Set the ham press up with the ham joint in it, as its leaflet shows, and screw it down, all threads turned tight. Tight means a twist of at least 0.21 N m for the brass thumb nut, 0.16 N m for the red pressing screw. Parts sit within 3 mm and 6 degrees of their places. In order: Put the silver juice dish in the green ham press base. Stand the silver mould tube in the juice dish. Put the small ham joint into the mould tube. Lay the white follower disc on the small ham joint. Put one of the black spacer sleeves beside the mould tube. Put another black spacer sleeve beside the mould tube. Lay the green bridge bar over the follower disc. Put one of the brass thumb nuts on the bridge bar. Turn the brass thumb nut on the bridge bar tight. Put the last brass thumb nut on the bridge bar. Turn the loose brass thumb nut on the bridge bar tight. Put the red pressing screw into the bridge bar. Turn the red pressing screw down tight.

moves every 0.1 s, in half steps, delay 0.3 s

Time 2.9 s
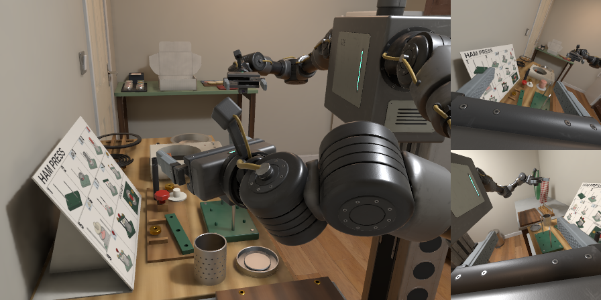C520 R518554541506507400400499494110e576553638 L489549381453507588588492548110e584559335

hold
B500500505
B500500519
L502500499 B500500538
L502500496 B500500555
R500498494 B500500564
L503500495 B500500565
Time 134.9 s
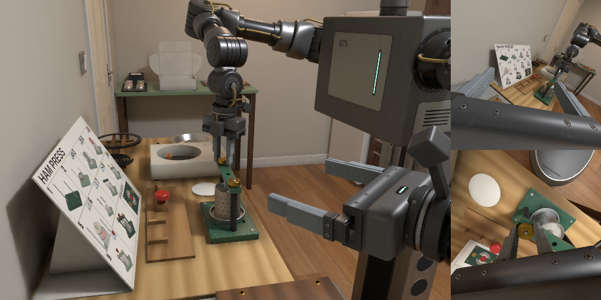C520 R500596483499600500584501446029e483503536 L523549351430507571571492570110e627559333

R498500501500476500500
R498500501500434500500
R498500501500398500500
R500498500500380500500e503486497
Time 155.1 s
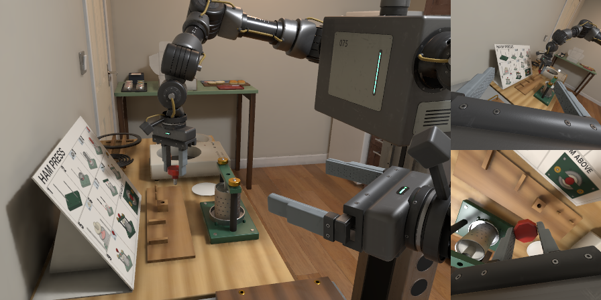C520 R470600476499600500408499539041e486497527 L523549351430506571571492570110e627559333

R559462482502412499500
R558464484500412497500
R558466484500412497500
R558466484499412498500
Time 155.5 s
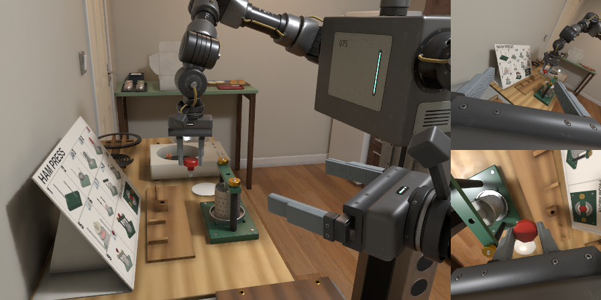C520 R481592473499600500402499481041e490487524 L523549351430507571571492570110e627559333

R558468484500414500500e527454476
R556470482500420500500e529458475
R553482485502434499500e524470473
R549498486502452499500
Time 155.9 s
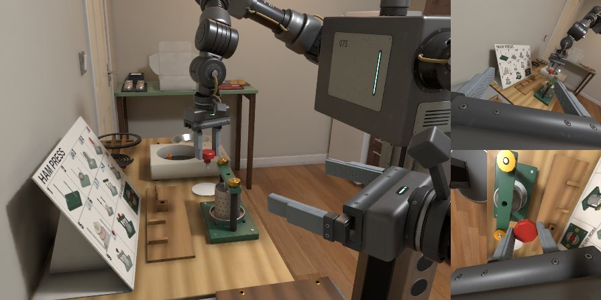C520 R492585469500600500429500430041e494479521 L523549351430507571571492570110e627559333

R533518492502474499500
R516530494
R504526499
hold
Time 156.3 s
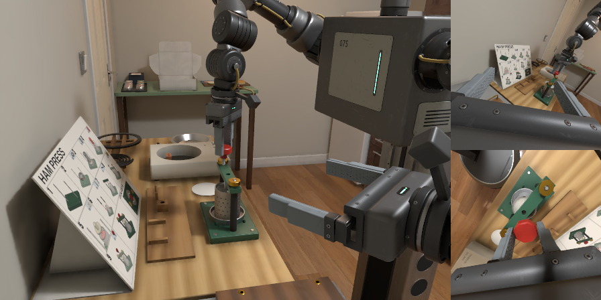C520 R502583466500600501462500407041e497475516 L523549351430506571571492570110e627559333

hold
R501500502
hold
R500502500498500501500
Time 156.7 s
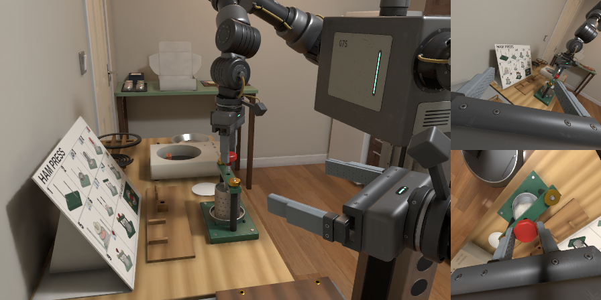C520 R503587466500600501464501407041e497478514 L523549351430507571571491570110e627559333

R498506501
R498510501
R500512503
R500514500
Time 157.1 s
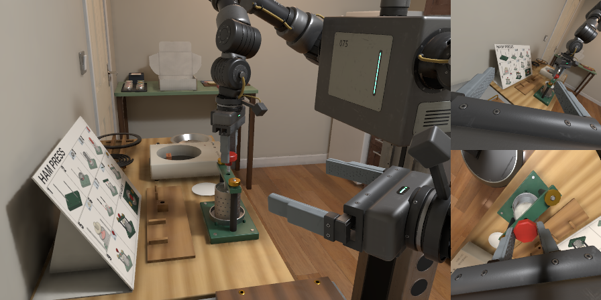C520 R503587466500600500464500407041e496478514 L523549351430507571571492570110e627559333

R500514500
R500512500
hold
hold
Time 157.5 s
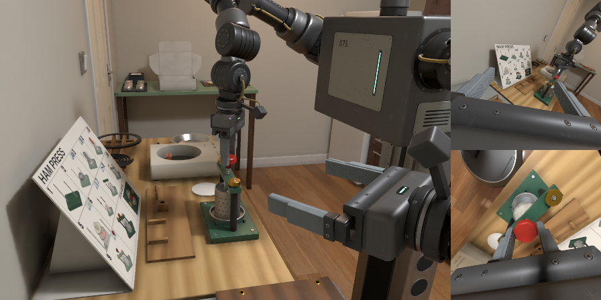C520 R503590466500600500464500407041e495480514 L523549351430507571571492570110e627559333

hold
R500504500499544498500
R500504500499590498500
R500504500499618498500e488518508
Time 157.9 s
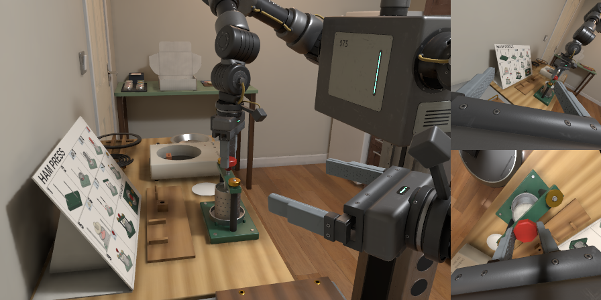C520 R503590466500600500464500407041e495481514 L523549351430507571571492570110e627559333

R500504500500622500500
R500504500500622500500
R500504500500624500500
R500504500499624498500e489520509
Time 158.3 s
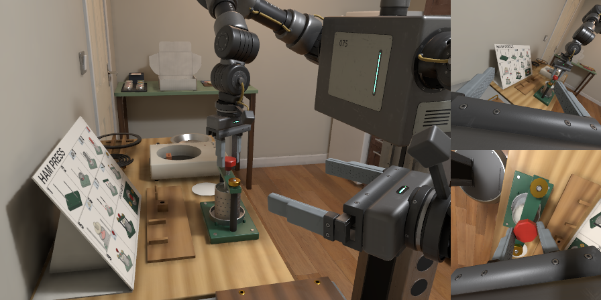C520 R503590466500600500415500448041e494483515 L523549351430507571571492570110e627559333

R500502500499622498500
R500502500500622500500
R500502500500622500500
R500502500499622498500e491518508
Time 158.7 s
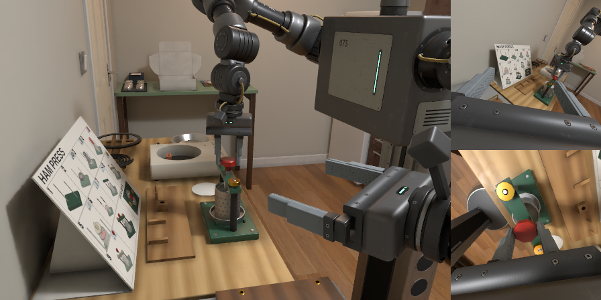C520 R503591466500600500403500526041e492487517 L523549351430507571571492570110e627559333

R500502500499624498500
R500502500500622500500
R500502500500624500500
R500502500499622498500e492518507
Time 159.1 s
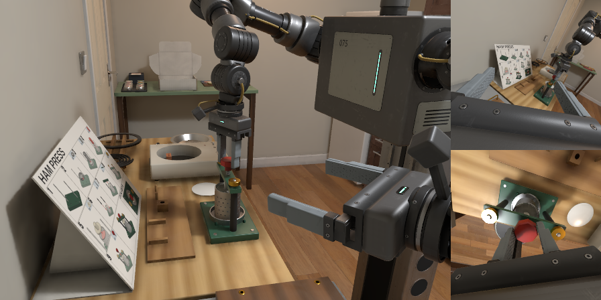C520 R503591466500600500451500587041e490490518 L523549351430507571571492570110e627559333

R500502500499622498500
R498502501499622498500
R498502501500622500500
R498502501500622500500e494518505
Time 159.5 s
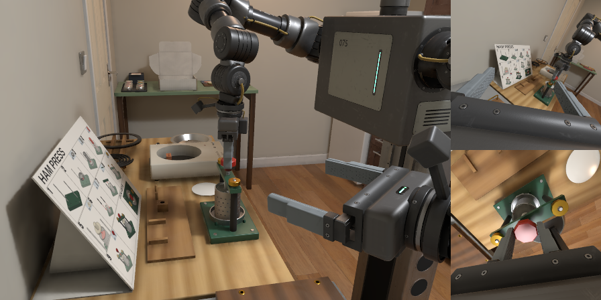C520 R503591466500600500529500596041e489493519 L523549351430507571571492570110e627559333

R498502501500622500500
R498502501500622500500
R500502500500622500500e498502501
R498502501500622500500e503490497
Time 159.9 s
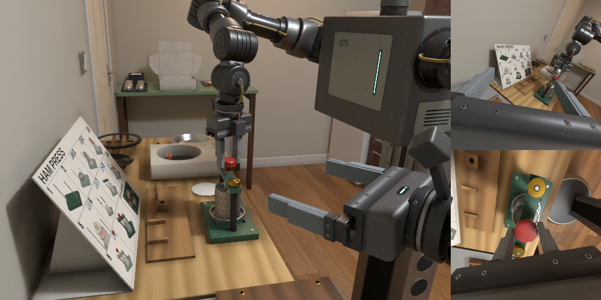C520 R503591466500600500589500546041e487497520 L523549351430507571571491570110e627559333

R500502500500614500500
R501502502500578500500
hold
hold
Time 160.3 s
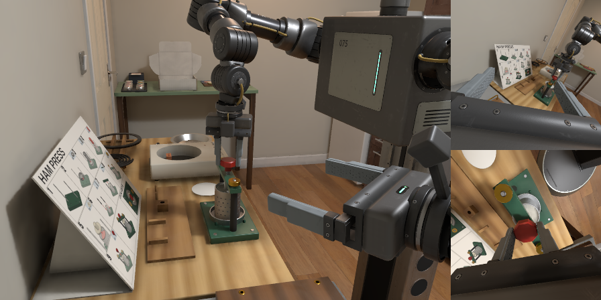C520 R503591466500600500595500468041e487497520 L523549351430507571571492570110e627559333

hold
R501502502500500500510
hold
hold
R498500501
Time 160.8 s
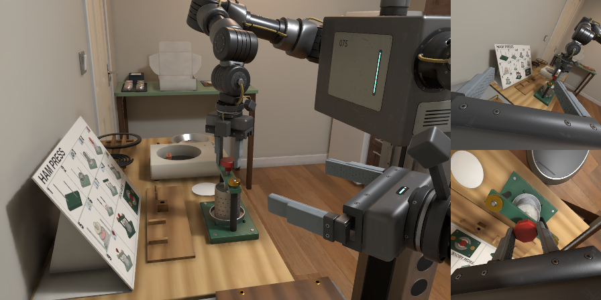C520 R503591466500600500589500454041e487498520 L523549351430507571571492570110e627559333

R500498500500492500500
R500498500500456500500e503488500
R500500500500414500500
R498500501500388500500
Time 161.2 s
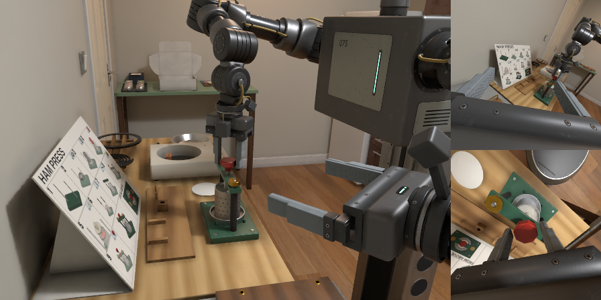C520 R503591466500600500589500454051e487498520 L523549351430507571571492570110e627559333

R500500500500382500500e504482499
R500500500500382500500
R500500500500382500500
R500498500500380500500e507480496
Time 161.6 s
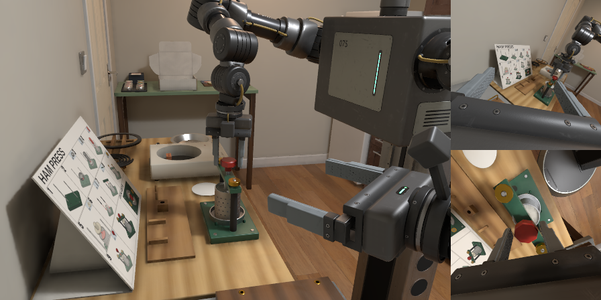C520 R503591466500600500600500508051e488495519 L523549351430507571571492570110e627559333

R500498500498382501500
R501500502498380501500
R501500502500380500500e508480493
R500500500500380500500
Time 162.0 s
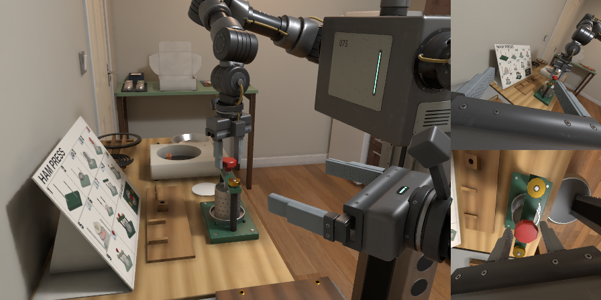C520 R503591466500600500565500576051e489492518 L523549351430507571571491570110e627559333

R498500501501382502500
R500500500498382501500
R501500502500382500500e510480494
R500498500500382500500
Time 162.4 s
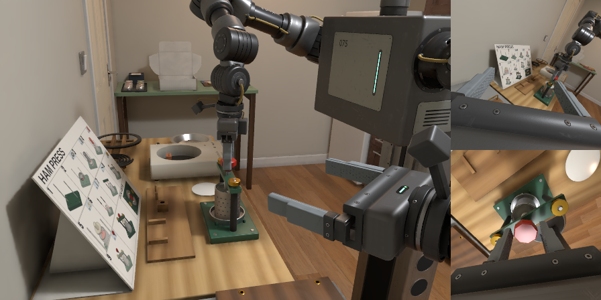C520 R503591466500600500502500600051e490489517 L523549351430507571571492570110e627559333

R498500501501380502500
R500500500498380501500
R500500500500382500500e511480491
R500498500500382500500
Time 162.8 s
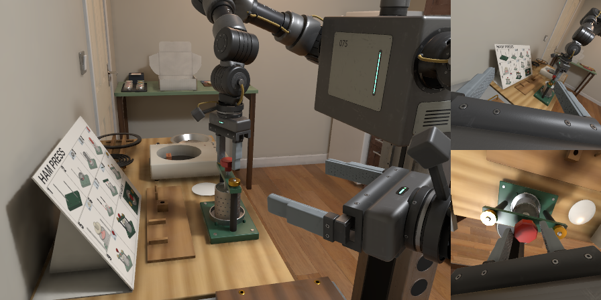C520 R503591466500600500424500565051e493485516 L523549351430507571571491570110e627559333

R500498500500382500500
R501500502500382500500
R498500501500382500500e513482491
R500500500500380500500
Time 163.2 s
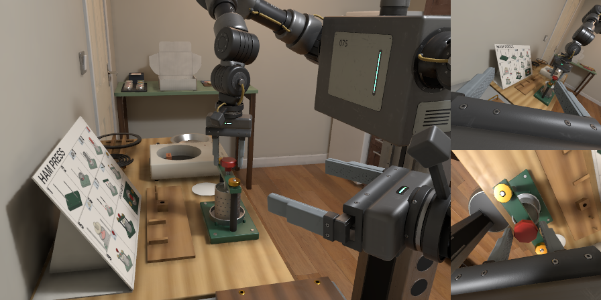C520 R503591466500600500400500492051e494482514 L523549351430507571571492570110e627559333

R500500500500380500500e503496497
R501498502500380500500
R501500502500382500500
R498500501498382501500
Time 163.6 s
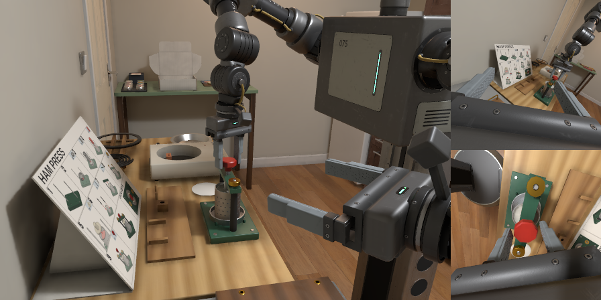C520 R503591466500600500428500431051e496480513 L523549351430507571571491570110e627559333

R500500500500390500500
R500500500500424500500
hold
R500500500500492500500
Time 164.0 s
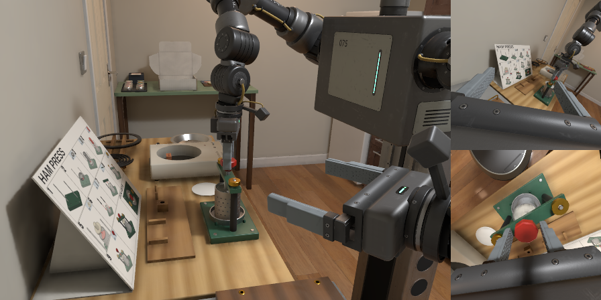C520 R503591466500600499507499400051e497478512 L523549351430507571571492570110e627559333

hold
hold
R501500502500502500482
hold
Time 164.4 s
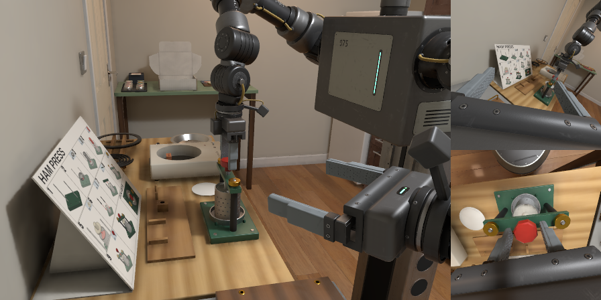C520 R503591466500600500531500405051e498478511 L523549351430507571571492570110e627559333

hold
R498500501
R498500501500522500500
R498500501500564500500
R498500501500600500500
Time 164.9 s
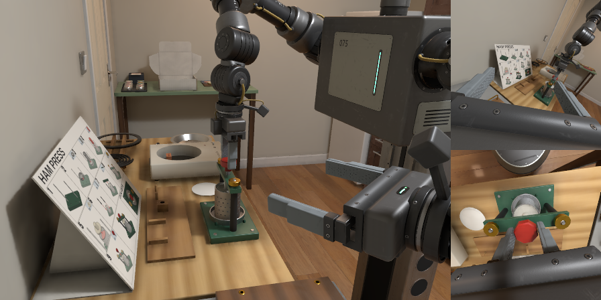C520 R503591466500600500531500405041e498478511 L523549351430507571571492570110e627559333

R498500501500616500500e489514509
R498500501500620500500
R498500501500618500500
R498500501500620500500
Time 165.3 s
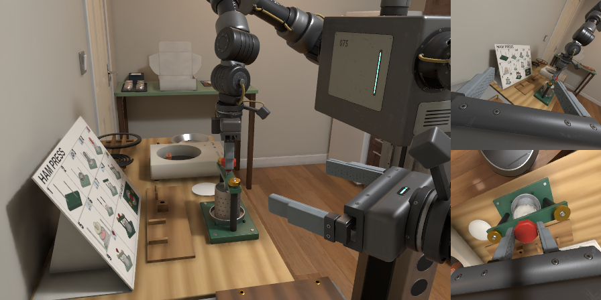C520 R503591466500600500487500401041e496480513 L523549351430507571571492570110e627559333

R498500501500618500500e491514508
R498500501500618500500
R500500503500618500500
R500500503499618498500
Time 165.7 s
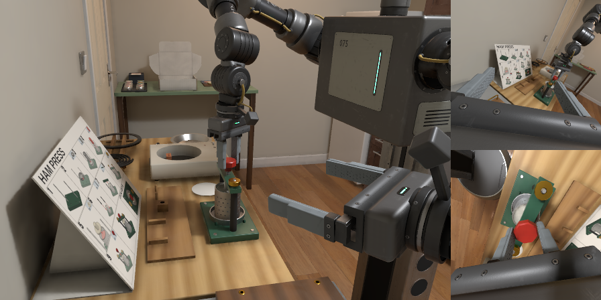C520 R503591466500600500420500439041e494483515 L523549351430507571571491570110e627559333

R500500503499618498500e491514508
R500500503499620498500
R500500503500618500500
R501500502500618500500
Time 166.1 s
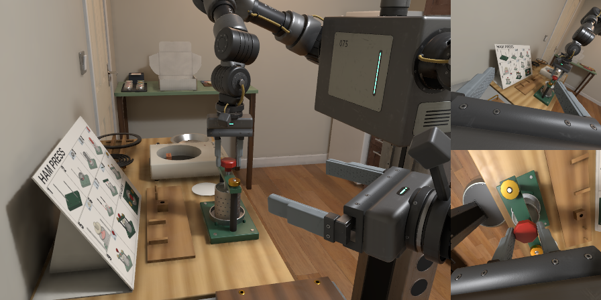C520 R503591466500600500400500503041e492486516 L523549351430507571571491570110e627559333

R501500502499620498500
R501500502499620498500e494516505
R501500502499618498500
R501500502499618498500
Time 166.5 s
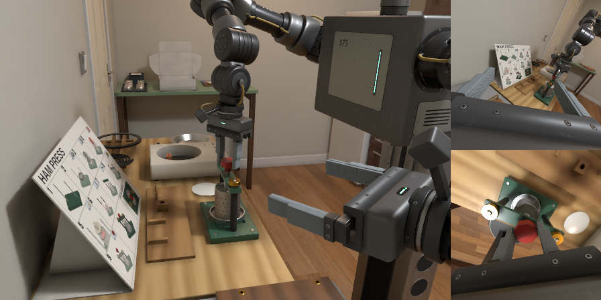C520 R503591466499600500439500579041e490490518 L523549351430507571571491570110e627559333

R501500502499618498500
R501500502499618498500e494516505
R501500502499620498500
R501500502499620498500
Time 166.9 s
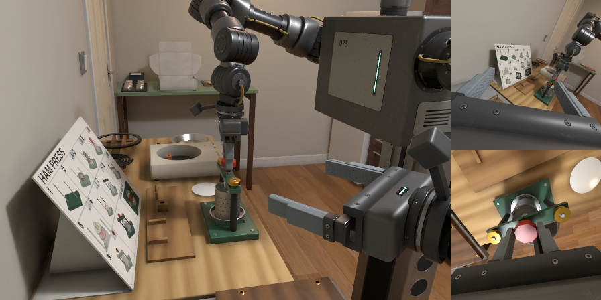C520 R503592466499600500503500600041e489493518 L523549351430507571571491570110e627559333

R500500500499620498500
R500500500499618498500e495514504
R500500500500618500500
R500500500500618500500e500502500
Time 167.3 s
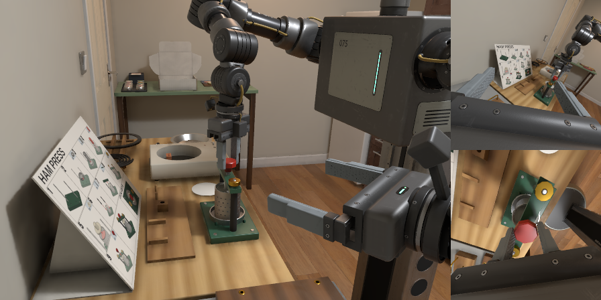C520 R503592466500600500573500569041e488496519 L523549351430507571571492570110e627559333

R500500500500620500500e502494499
R500500500500594500500
R500500500500554500500
hold
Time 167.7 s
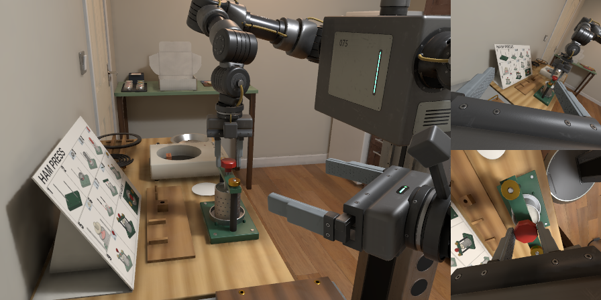C520 R503592466500600500599500488041e487498520 L523549351430507571571491570110e627559333

hold
hold
R500500500500500500510
hold
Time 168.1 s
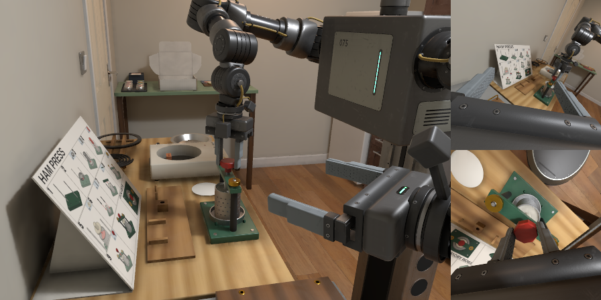C520 R503592466500600500590500456041e487498520 L523549351430507571571492570110e627559333

hold
hold
R500500500500476500500
R500500500500434500500e504486499
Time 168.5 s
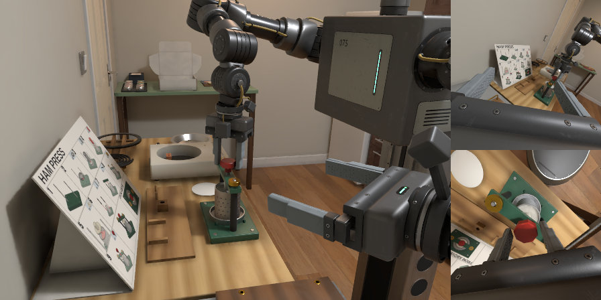C520 R503592466500600500590500456051e487498520 L523549351430507571571492570110e627559333

R500500500500398500500
R500498500500384500500
R501500502500382500500e506478498
R501500502498382501500
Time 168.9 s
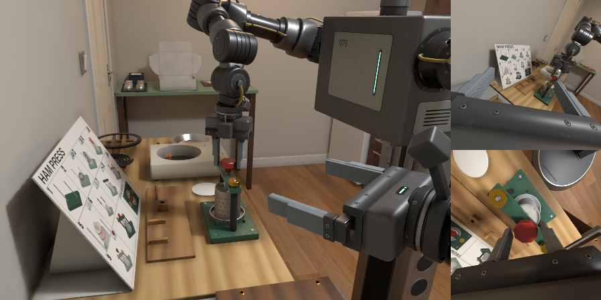C520 R503592466500600500598500480051e487497519 L523549351430507571571491570110e627559333

R500500503498382501500
R500500500500382500500
R500500500501382502500e509482489
R500498500501382502500
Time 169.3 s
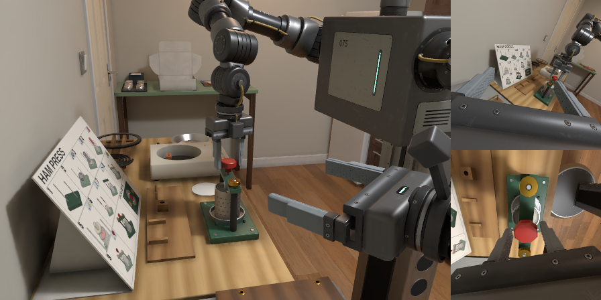C520 R503592466500600499577501563051e489493519 L523549351430507571571492570110e627559333

R500498500500382500500
R500498500500380500500e507482496
R498500501500380500500
R500500503500382500500
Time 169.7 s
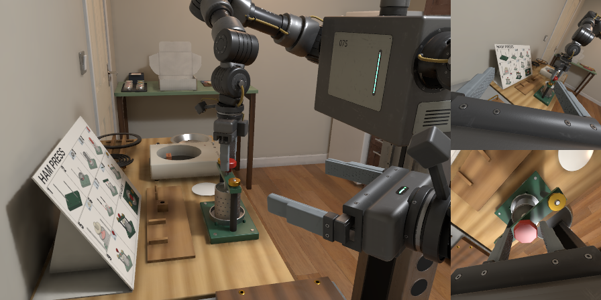C520 R503592466500600500520500598051e490490517 L523549351430507571571492570110e627559333

R500500500500382500500e509480495
R500500500498382501500
R500500500498382501500
R501500502500380500500e512480489
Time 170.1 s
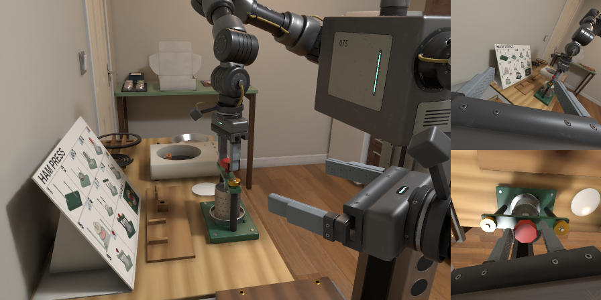C520 R503592466500600500437500578051e492487516 L523549351430507571571492570110e627559333

R500498500500382500500
R500500500500382500500
R500500500500380500500
R500500500500380500500e514482488
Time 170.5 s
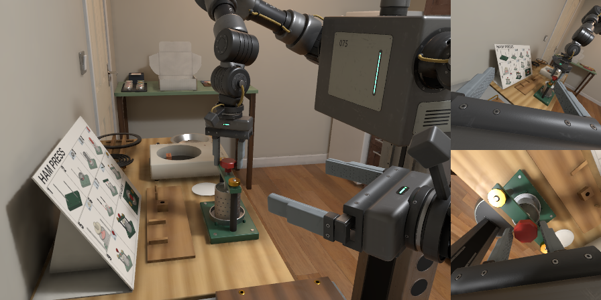C520 R503592466500600500402500520051e493484515 L523549351430507571571492570110e627559333

R498500501500382500500e509488492
R501500502498382501500e500500500
R500498500498406501500
R500500500500446500500
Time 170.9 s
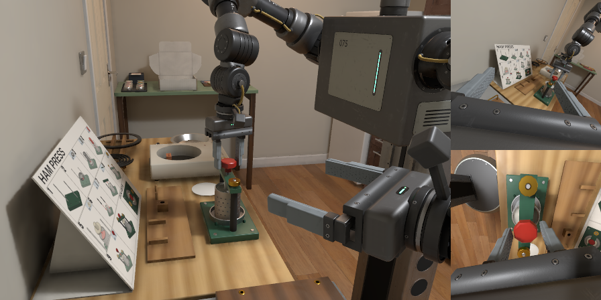C520 R503592466500600500417500445051e496481513 L523549351430507571571491570110e627559333

R498500501
hold
hold
R501500502500502500482
